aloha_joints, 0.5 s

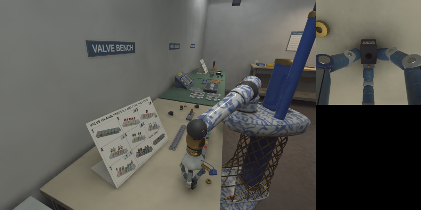R joints -53 79 -42 43 45 69 21, 558 399 28, 0 0 -100, 100 4 0, 27, tips 0 -21 147, 19 11 146, -19 11 146. Torso joints 594. Base. Camera 758 841 565, -12 -92 -38, -99 12 1
[-0.922, 1.380, -0.739, 0.755, 0.787, 1.203, 0.369, 0.19, 0.000, -0.021, 0.147, 0.019, 0.011, 0.146, -0.019, 0.011, 0.146, 0.594, 0.000, 0.000, 0.000]

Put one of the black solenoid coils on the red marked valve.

[-0.936, 1.319, -0.741, 0.808, 0.770, 1.218, 0.337, 0.08, 0.000, -0.015, 0.145, 0.012, 0.007, 0.143, -0.014, 0.008, 0.144, 0.594, 0.000, 0.000, 0.000]
